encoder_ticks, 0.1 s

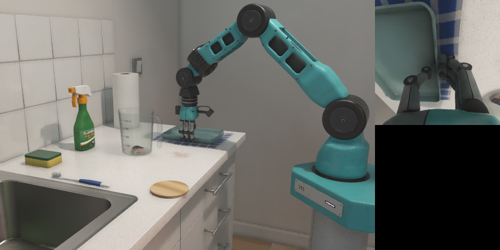R joints 52 41 94 5 44 -101, 326 -431 22, -4 -6 -100, 70 71 -7, 2, tips 0 -9 121, 19 8 123, 0 8 123, -19 8 123. Camera 848 792 395, -38 -90 -24, -92 39 0
2643,2514,3114,2108,2547,895,2,0,-9,121,19,8,123,0,8,123,-19,8,123

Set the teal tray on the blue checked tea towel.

2643,2514,3114,2108,2547,895,14,0,-17,120,19,15,123,0,15,123,-19,15,123
